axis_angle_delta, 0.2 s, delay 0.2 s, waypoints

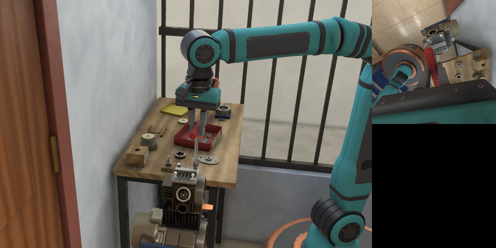R 555 133 226, 0 0 -100, 96 -29 0, 18. Base. Camera 590 1138 712, 0 -91 -42, -100 -1 3

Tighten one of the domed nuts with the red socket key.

position: 0.0 0.0 -0.1; rotation: 0.00 -0.01 1.00 57.8; gripper: 0.0
base: 0.0 -0.1 0.1
